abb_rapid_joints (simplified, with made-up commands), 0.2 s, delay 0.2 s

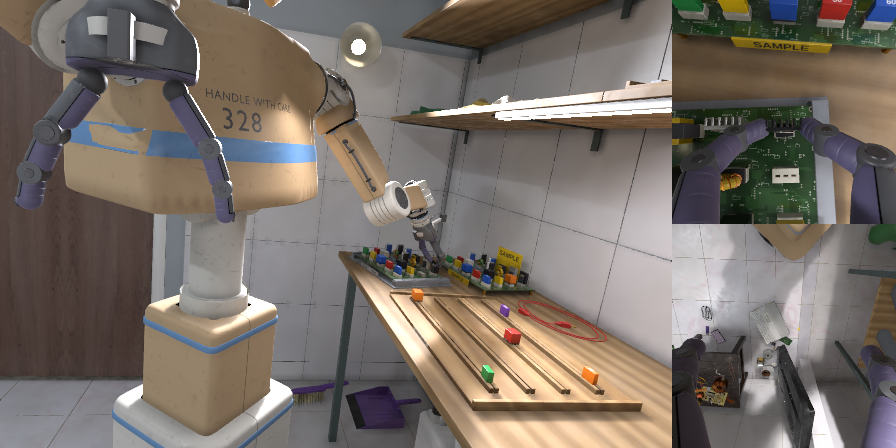R joints 150 59 -121 143 -81 34 129, 241 -342 1140, 0 0 -100, 77 64 0, 126, tips 0 -74 146, 0 74 147. L joints 32 14 85 84 38 -70 12, 219 735 866, 30 42 -86, 80 -60 -1, 23, tips 0 20 145, 0 -19 146. Torso joints 591. Base. Camera 546 -554 1204, -47 86 -19, 86 49 11
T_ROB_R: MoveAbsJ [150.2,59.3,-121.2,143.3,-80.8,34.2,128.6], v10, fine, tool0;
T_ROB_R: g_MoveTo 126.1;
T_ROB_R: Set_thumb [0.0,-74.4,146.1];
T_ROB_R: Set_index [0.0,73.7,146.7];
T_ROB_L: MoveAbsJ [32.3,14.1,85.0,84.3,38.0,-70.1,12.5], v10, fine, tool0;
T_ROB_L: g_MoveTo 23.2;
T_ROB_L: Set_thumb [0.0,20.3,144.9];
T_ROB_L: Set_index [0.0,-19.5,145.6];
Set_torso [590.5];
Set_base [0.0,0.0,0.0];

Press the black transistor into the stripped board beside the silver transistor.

T_ROB_R: MoveAbsJ [150.2,59.3,-121.2,143.3,-80.8,34.1,128.6], v10, fine, tool0;
T_ROB_R: Set_index [0.0,73.6,146.8];
T_ROB_L: MoveAbsJ [32.3,14.2,85.0,84.3,38.1,-70.4,12.5], v10, fine, tool0;
T_ROB_L: g_MoveTo 27.4;
T_ROB_L: Set_thumb [0.0,23.8,145.2];
T_ROB_L: Set_index [0.0,-22.8,146.0];
Set_base [-0.1,-0.1,0.0];
